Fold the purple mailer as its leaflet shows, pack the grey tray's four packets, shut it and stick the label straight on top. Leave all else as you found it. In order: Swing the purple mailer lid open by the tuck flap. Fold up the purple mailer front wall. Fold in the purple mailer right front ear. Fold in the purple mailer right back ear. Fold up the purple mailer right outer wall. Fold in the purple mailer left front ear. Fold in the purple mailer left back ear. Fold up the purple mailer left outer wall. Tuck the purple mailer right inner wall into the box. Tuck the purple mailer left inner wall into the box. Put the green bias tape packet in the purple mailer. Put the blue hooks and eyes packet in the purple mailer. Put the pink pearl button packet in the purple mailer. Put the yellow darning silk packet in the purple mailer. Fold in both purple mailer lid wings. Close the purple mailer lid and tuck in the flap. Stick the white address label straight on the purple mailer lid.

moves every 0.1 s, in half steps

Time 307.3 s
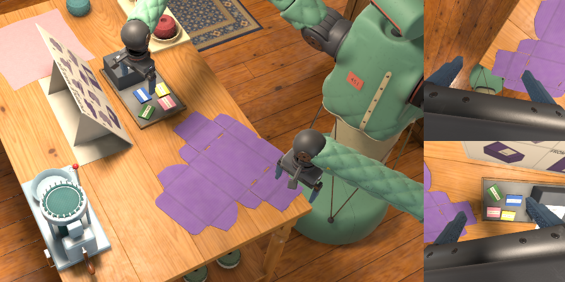C554 R459865564500600500423500564110e510795681 L580864469500600500423500564110e697828427

R504496500 L504498500
R504494500 L504494500
R502488502e493490484 L502488500e490498500
R502478502e493482484 L502480500e490488500
R502468502e493472484 L502472502e492478500
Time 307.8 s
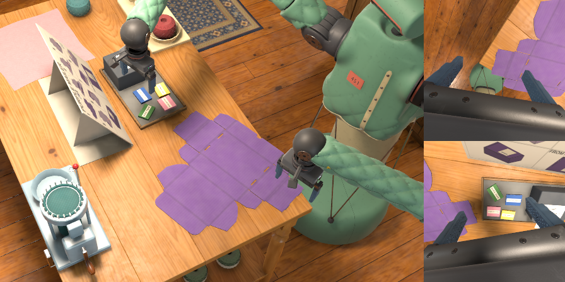C554 R459863564500600500423500564110e510793681 L580862469500600500423500564110e697826427

R504464502e493466482 L504466502e492474500
R504456500e495458482 L504456500e490466500
R504448500e495456482 L504450500e490462500
R504446500e495456482 L504448500e490462500
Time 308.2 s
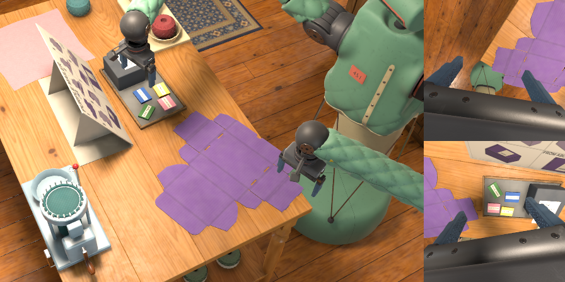C554 R459854564500600500423500564110e510785681 L580853469500600500423500564110e697818427

R502450500e495456482 L502450500e490464500
R502456502e493458482 L502456502e490466500
R502458502e493458484 L502458502e490466500
R504456500e493458484 L502458500e490464500
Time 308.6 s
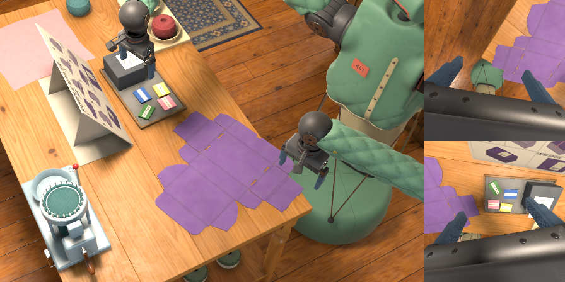C554 R459845564500600500423500564110e510776681 L580844469500600500423500564110e697809427

R504452500e493456482 L504456500e492464500
R504456502e493458482 L504458500e492466500
R504456502e493458482 L504458502e490466500
R504454502e493456482 L504454502e490464500
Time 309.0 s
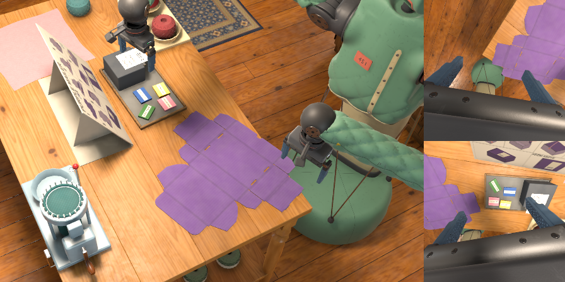C554 R459836564500600500423500564110e510768681 L580835469500600500423500564110e697800427

R502456500e493456482 L504456500e490464500
R502454500e493456482 L502454500e490464500
R504454500e493456482 L502456500e490464500
R504454502e493456482 L502456500e490464500
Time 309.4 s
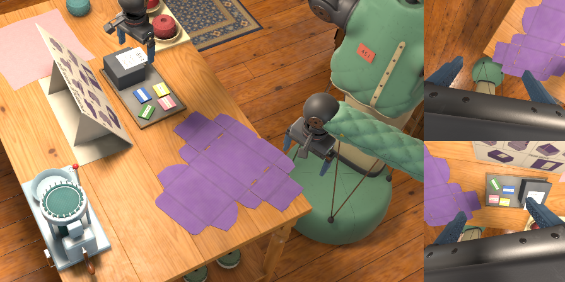C554 R459827564500600500423500564110e510759681 L580826469500600500423500564110e697791427

R504454502e493456482 L504454500e490464500
R504454502e493458482 L504456502e490464500
R504456500e493456480 L504458502e490464500
R504456500e493456480 L504458500e490466500
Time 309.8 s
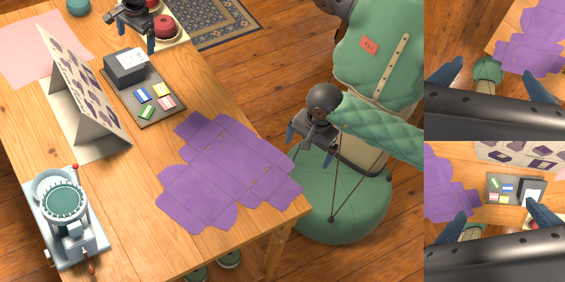C554 R459818564500600500423500564110e510750681 L580817469500600500423500564110e698782427

R504456500e493456480 L504456500e490466500
R502454502e493458482 L504456500e490464500
R504454502e493458482 L504456502e488466500
R504454502e493456482 L502454502e488464500
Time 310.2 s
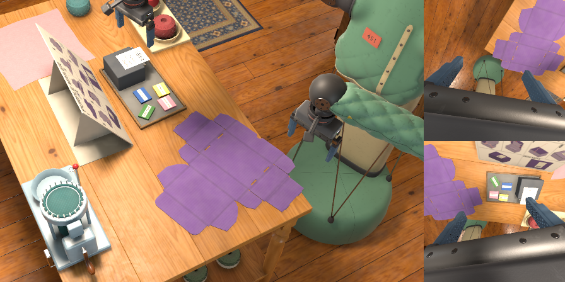C554 R459810564500600500423500564110e510741681 L580809469500600500423500564110e698774427

R504454502e493454480 L502454500e488462500
R504454502e493454480 L504456500e490464500
R504454500e493456480 L504456500e490464500
R504454500e493458480 L504456500e488466500
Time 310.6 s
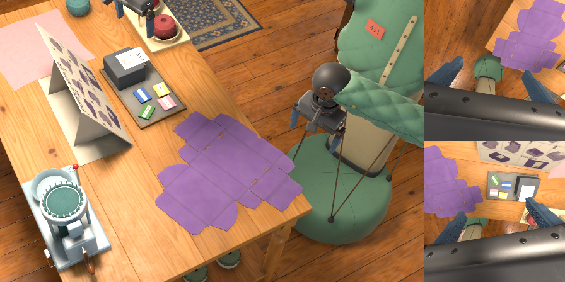C554 R459801564500600500423500564110e510732681 L580799469500600500423500564110e698764427

R504458500e493458480 L504458500e488468500
R502458502e493458480 L504458502e488466500
R504462502e491460480 L504464502e490468500
R504468502e491462480 L504470500e490472498
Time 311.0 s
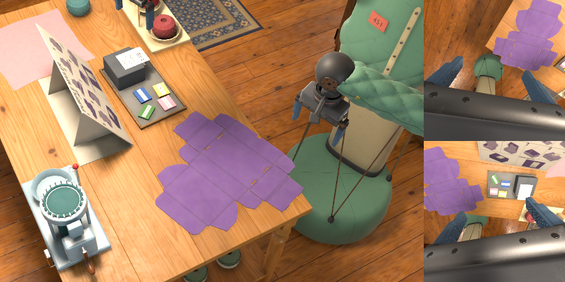C554 R459793564500600500423500564110e510724681 L580791469500600500423500564110e698756427

R504476500e491470480 L504478500e488480498
R504484500e491484480 L504486500e488492500
hold
hold
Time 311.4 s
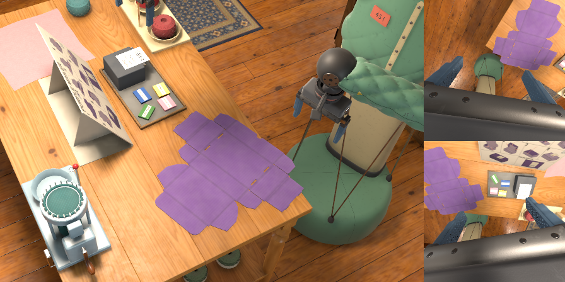C554 R459790564500600500423500564110e510720681 L580789469500600500423500564110e698753427

hold
R504494502
L504496502
B499498498
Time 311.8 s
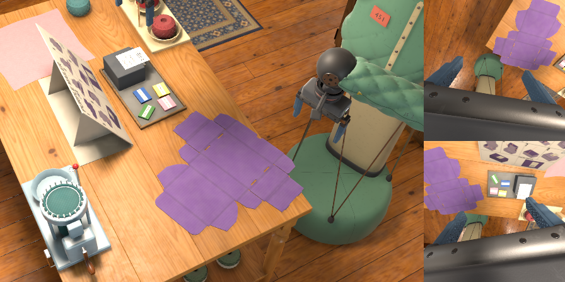C554 R459790565500600500423500564110e510720681 L580789469500600500423500564110e698753427

B494491492
B487481482
B480471473
B475463466
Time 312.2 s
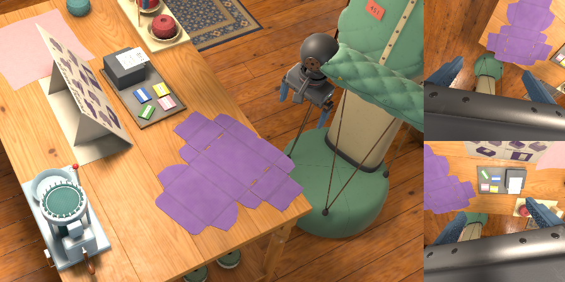C554 R454789587500600500427500568110e511721699 L569789485500600501427500568110e686752435

B471457461
B469455458
B470458460
B474462464
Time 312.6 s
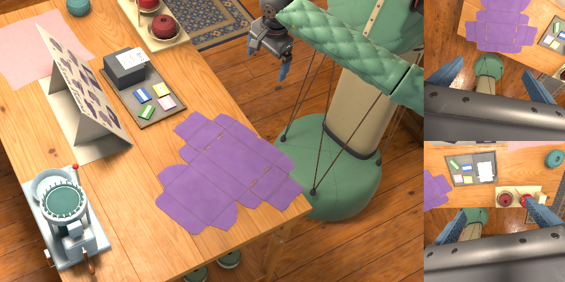C554 R446790638500600499435501576110e517721738 L549788522501600499435501576110e661752456

B479469471
B486479480
B493490490
hold
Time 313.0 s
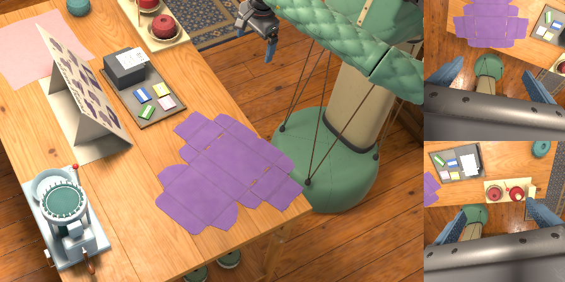C554 R446790656500600500439500579110e521719756 L543789535500600500439500579110e650753467

hold
hold
hold
hold
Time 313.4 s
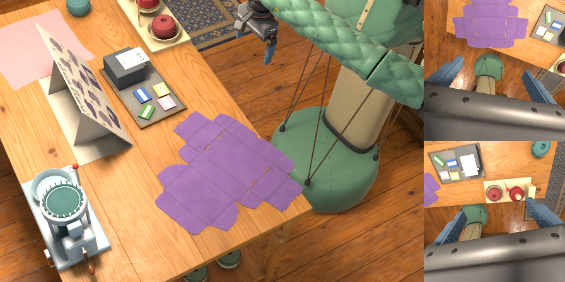C554 R446790655500600500439500579110e522720758 L543789535500600500439500579110e648753468

hold
hold
hold
hold
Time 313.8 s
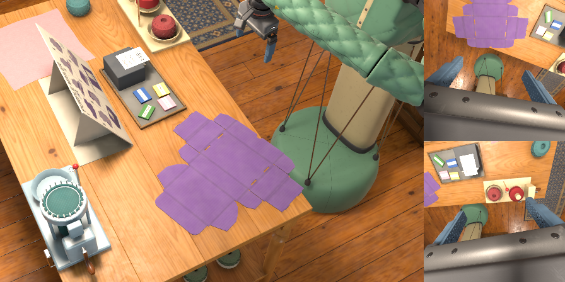C554 R446790656500600500439500579110e522720758 L543789535500600500439500579110e648753468

hold
R520528497480494509492e503528530 L484510493502510500496
R538560495463488519500 L465522485506520500500
R544570496457488522484e515606591 L459526485506522500493
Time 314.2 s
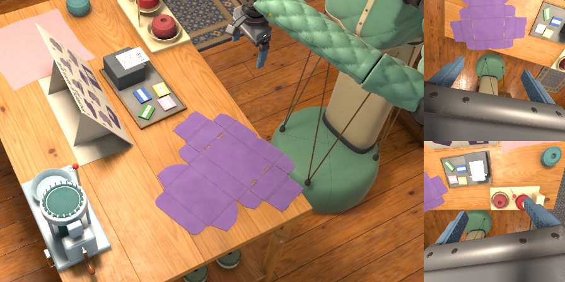C554 R451798654492598483435507575095e524728767 L538792533501600503446498584103e646755468

R542560494461490519500e519590573 L463522485504518502500
R538548491467490515500e516584557 L469524483504514502500
R536544489469490515500e512610556 L477522479504512500500
R532542487472492513492e506628548 L479520481502510500500
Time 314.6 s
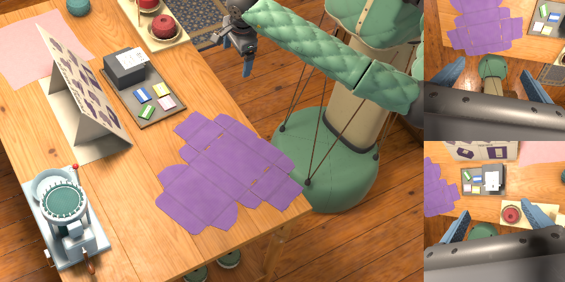C554 R457809652483590459428517567086e529751784 L531797529501600505455496589103e643760469

R526530491478492511500 L484514489502508500500
R522524495484494509500e499622518 L486510493502506500497
R522522493486494509500 L490508494500506502500
R522524491486494509500 L490510494500506502500
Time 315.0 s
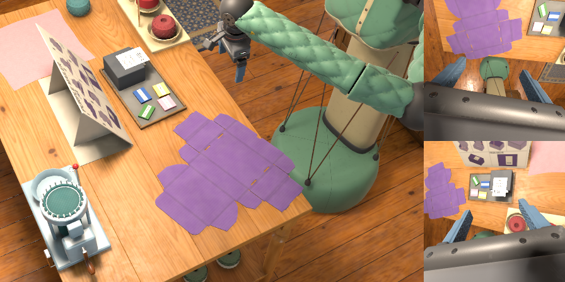C554 R461815650480583448424520561086e530785790 L527800528501600506460495591100e640762469

R520520489484496511500e508586500 L490510492502506500500
R522522489484496509500e514568503 L490510490502506500500
R522522487484494509492e516550505 L492510492502506500500
R531536465477490519500 L479522485502510502500
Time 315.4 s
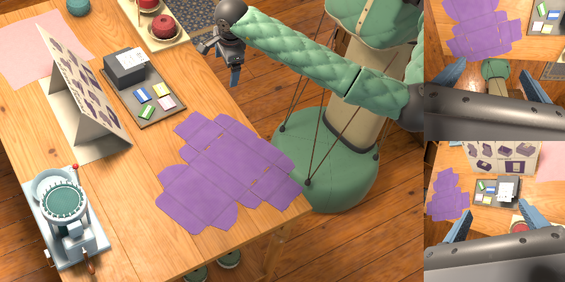C554 R464820647476574437420521556086e533807790 L524803526502600508464493593100e639764470

R544558434465486533485 L463538477504518502495
R548566404460484542500 L453550470504522502500
R544556388464486541495e510620456 L451552468504522502497e459534518
R540542380471488541500e497628430 L455552468502522502500e461530517
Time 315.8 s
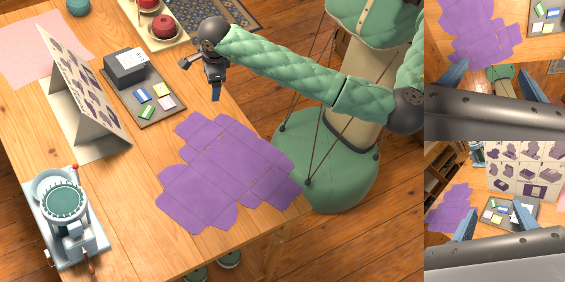C554 R473834627466547418410510543066e540832786 L514814520502599511479490597092e633771471

R537534375475488541495e496648404 L461554467502522502497e461534517
R533526369479490541500e496652382 L463554469502524502500e463538517
R533522367481492541496e499646368 L463556469502524504500e463538519
R531518363483492539500e503634360 L463558467502522504500e463538519
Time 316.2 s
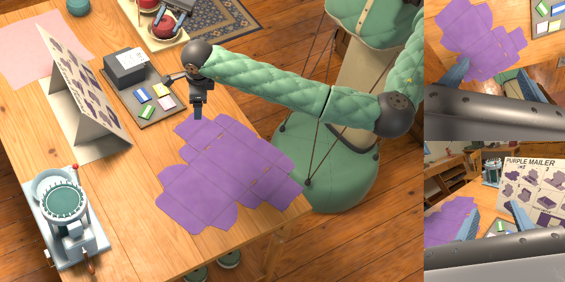C554 R479840600462524411408489537057e541863765 L505827513503599512497488599089e627777474

R527516367487494538496 L467556467502522504495
R527516365487494538500 L469560467500524504500
R527518363487494538495 L469562467500524504497
R527516363487494536500 L471560467500524504500
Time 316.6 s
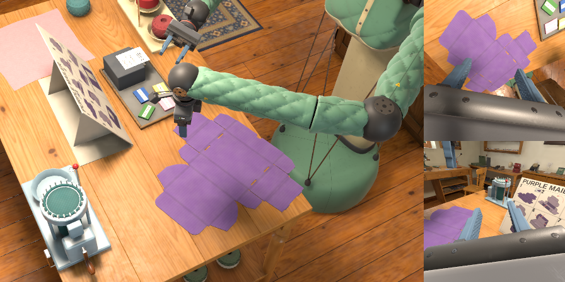C554 R484845572462505408412468535048e543884737 L497840506503599513514487598081e622785477

R527518367489492536494 L473560465498522504497e467532523
R529522367495490534500 L477564465498524504500e461532525
R529526371499488532493 L477560465498524504497e461536527
R535530369507486530500 L479562463498524504500e465536527
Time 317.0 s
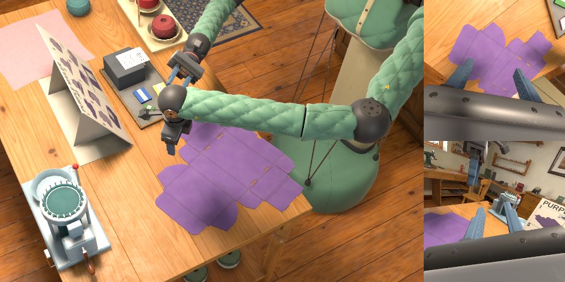C554 R489850544469494405420448530035e541891714 L492854498504599512531488594075e617791480

R537540375515482523490 L483564465498524504497
R542548378527478517500e403436418 L483564463496526502500
R540554390540474511492e407424417 L485562463496526502497
R543560410554472502500e409418417 L491564460496526502500
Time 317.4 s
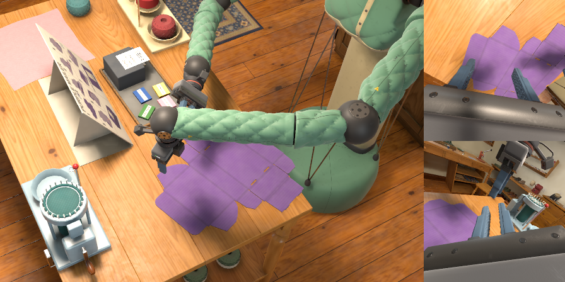C554 R497862519485512402423436504017e527882698 L487868490504599509549490587069e613797484

R544560434562472494492e403400424 L494560456496524504500
R540558454566474488500e405392425 L496558458494522504500
R539558465568474485492 L499564462494520502497
R537568469568476485500 L499564472496516502500
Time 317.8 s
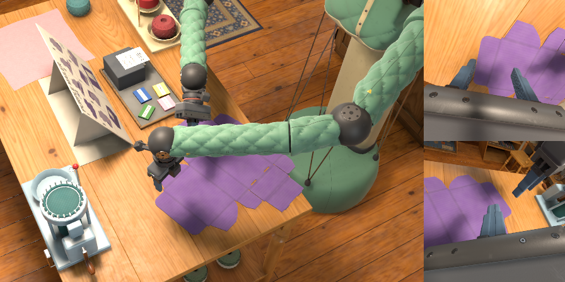C554 R505875509504555416421450463000e510864683 L486882481504600506562493578066e610803487

R535578471566476486500 L499564482498510502500
R527590479550482490500 L502564492
R516598489528490495500 L502562500e467540539
R508576500512496498500 L502542504
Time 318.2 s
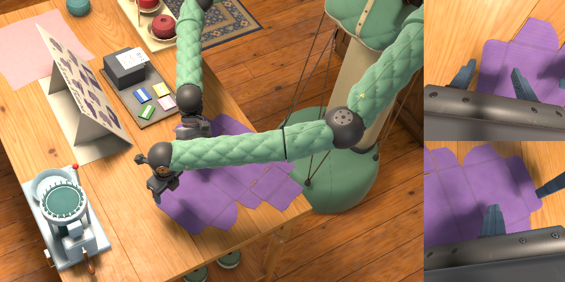C554 R510893505516575436424468444000e507857668 L486895479504600505565493576066e608810490

R502528504 L502512504498500500500
hold
R502496502
hold
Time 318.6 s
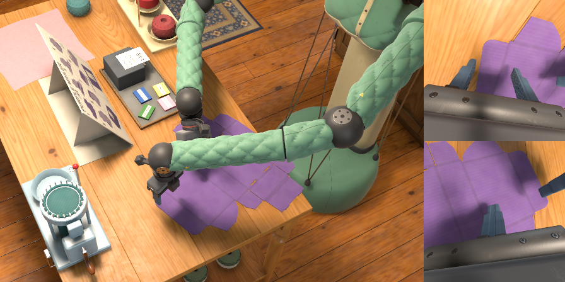C554 R510897506517576437424469443000e508858667 L486897480504600505565494576066e608811491

hold
hold
R502494502 L502494502
hold
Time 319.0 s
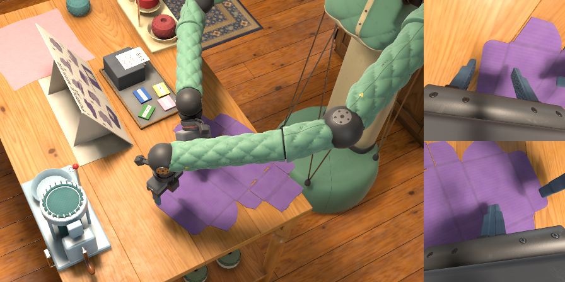C554 R510897505517576437424469443000e508858667 L486897479504600505565494576066e608811491

L504494502
L504496502
hold
R502504500 L502502502
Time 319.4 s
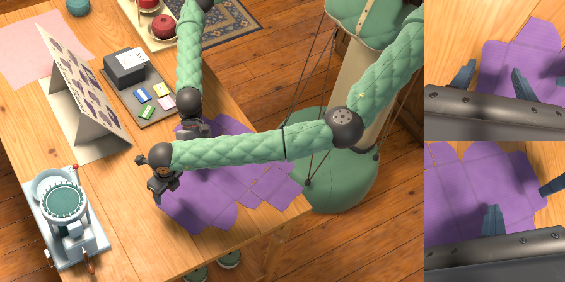C554 R510897506517576437424469443000e508858667 L486897480504600505565494576066e608811491

R500520498 L502514502
R500538498500502500500 L502526502
R498544498 L502530502
R498542498 L502530502
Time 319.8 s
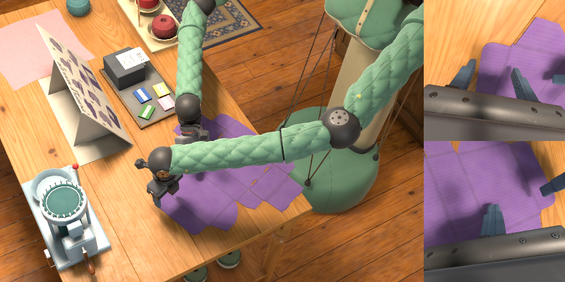C554 R509905505516576437423470443000e510860666 L486903480504600505564494576066e607814492

R500532500 L502530500
R502524500 L504528502
R502520500 L504522504
R502522502 L504516504
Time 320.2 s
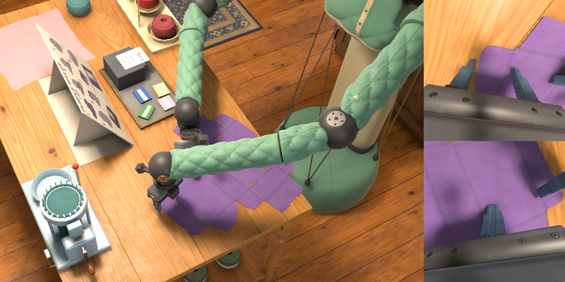C554 R509909505516575436423469444000e512862666 L486909480504600505565494576066e606818494

R502522502
hold
hold
hold
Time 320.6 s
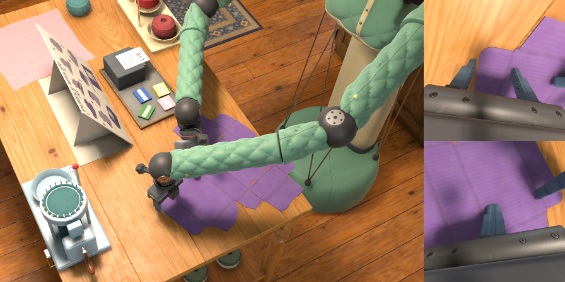C554 R509909505516575436423469444000e512863666 L486910480504600505565494576066e605819495

L502506498
L504510498
R500520500 L508508504
L510502508
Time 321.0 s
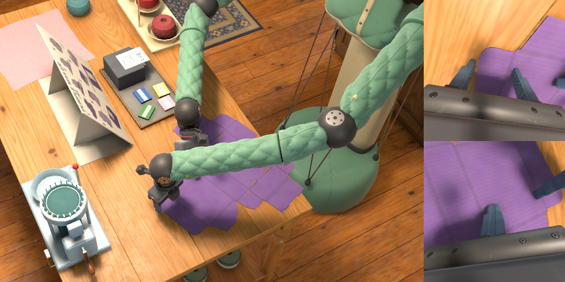C554 R509909505517575436423469444000e512863666 L486911480503600504565495576066e605820496

L510502508
L508500508
L508492508e486500513
L510482508e488494506
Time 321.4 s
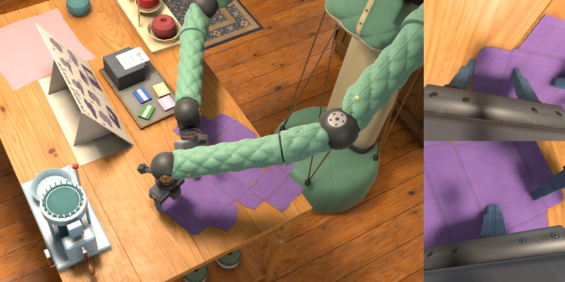C554 R509909505517575436423469444000e512863666 L487911481503600504565495576067e607819494

L512474512
L515472513
L517472517
L517474521
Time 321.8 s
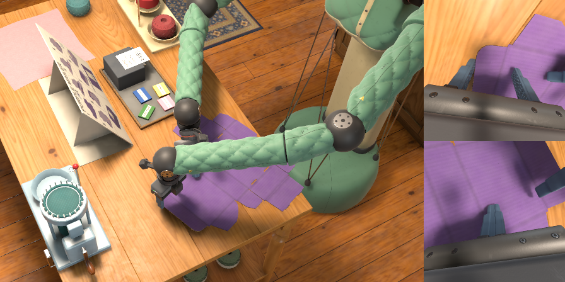C554 R509909505517575436424469443000e512863666 L488905482502600503564496576068e609816491

L519476523
R498520498 L517478521
L504480506506502496500
L490488488
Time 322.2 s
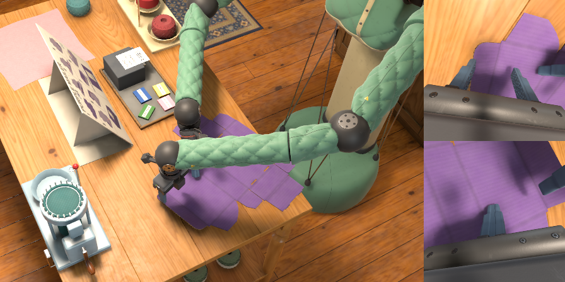C554 R509909505517575436424469443000e512863666 L489901483503600504565495576066e611814488

L479506479508500494500
L481528477508500492500
L490544490508500494500
L502544500506500494500
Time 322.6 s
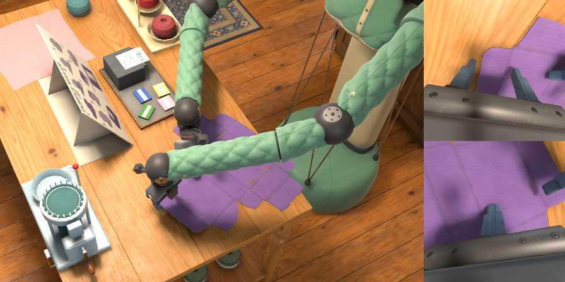C554 R509909505517575436424469443000e512863666 L486906480507599509564488576066e603818497

L512524510504500496500
L517498515e498500506
L519482515498500502500
L517476515496500504500
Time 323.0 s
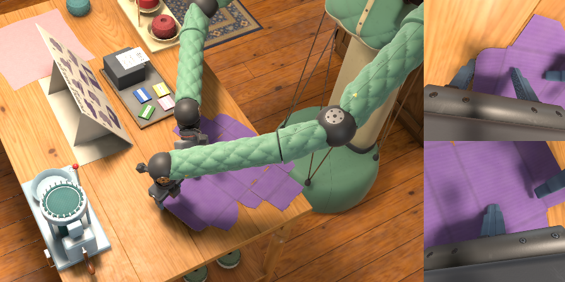C554 R509909505517575436423469443000e512863666 L488907482508599509564488575067e605818495

L517478515496500504500
L515482515496500504460
L512490512498500502460
L508496508500500498460
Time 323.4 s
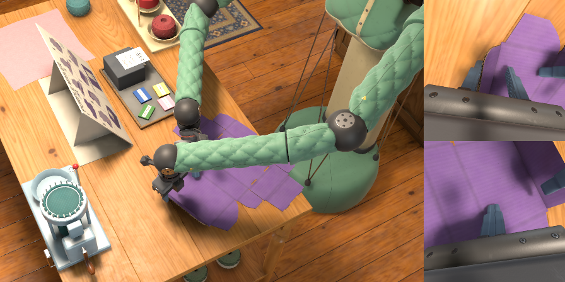C554 R509909505517575436423469443000e512863666 L490903484504600506565492576032e610815490

L506506508502500496460
L502504504502500498474
hold
hold
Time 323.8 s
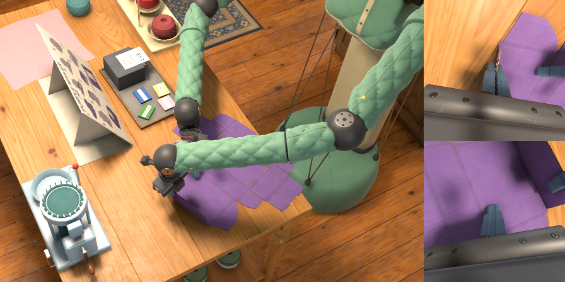C554 R509909505517575436424469443000e512863665 L490903485506600507564491576002e609815490

hold
R502492508504500500500
R505468524506498500510
R510466564512492494500
